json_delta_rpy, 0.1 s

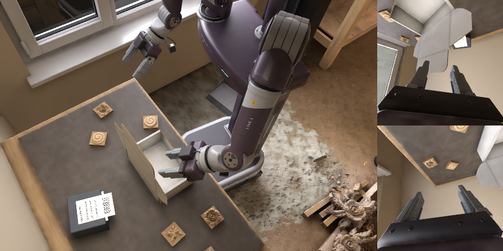R 428 -108 246, 70 7 -71, -5 100 5, 80. L 479 317 301, 59 -49 -64, 68 73 6, 50. Base. Camera 627 662 1115, -27 -45 -85, -90 44 4

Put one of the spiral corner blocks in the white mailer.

{"right": {"position": {"x": -5.9, "y": 14.0, "z": -17.9}, "rotation": {"roll": -0.7, "pitch": 0.3, "yaw": -2.8}}, "left": {"position": {"x": 5.0, "y": 17.5, "z": -15.2}, "rotation": {"roll": 0.3, "pitch": 0.9, "yaw": -6.1}}}
